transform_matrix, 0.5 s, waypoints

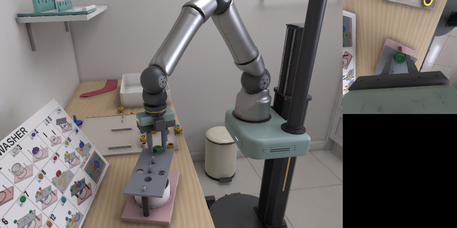R 466 273 922, 0 0 -100, -97 -26 0, 34. Base. Camera 489 995 1372, -9 -90 -42, -99 11 -3
matrix: 0.259 -0.966 0.002 0.466 -0.966 -0.259 0.002 0.273 -0.001 -0.002 -1.000 0.922; gripper: 0.034
base: 0.000 0.000 0.000

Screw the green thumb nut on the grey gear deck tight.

matrix: 0.964 -0.268 0.000 0.465 -0.268 -0.964 0.004 0.272 0.000 -0.004 -1.000 0.921
